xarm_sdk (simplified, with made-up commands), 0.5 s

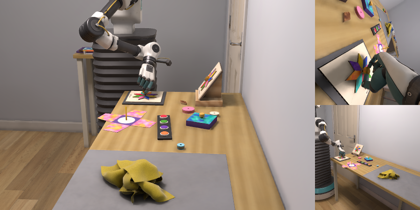R 111 -473 25, -38 -8 -92, 22 -98 -1, 11, tips 17 28 106, 18 65 108, 7 44 63, -10 43 57, -22 42 52. Base. Camera 256 -2176 568, -4 94 -33, 100 4 -1
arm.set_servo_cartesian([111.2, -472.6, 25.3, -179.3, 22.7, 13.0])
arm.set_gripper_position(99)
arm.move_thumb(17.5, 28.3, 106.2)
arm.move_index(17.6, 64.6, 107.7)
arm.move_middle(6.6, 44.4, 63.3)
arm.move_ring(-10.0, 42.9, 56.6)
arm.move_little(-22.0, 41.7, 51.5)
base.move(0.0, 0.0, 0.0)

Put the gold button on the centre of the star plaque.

arm.set_servo_cartesian([111.9, -472.1, 23.9, -179.3, 22.7, 13.1])
arm.set_gripper_position(74)
arm.move_thumb(17.5, 29.3, 105.4)
arm.move_index(18.5, 61.5, 106.7)
arm.move_middle(6.6, 44.4, 66.4)
arm.move_ring(-10.0, 42.7, 58.0)
arm.move_little(-20.9, 40.5, 53.7)
base.move(-0.2, -0.1, 0.0)
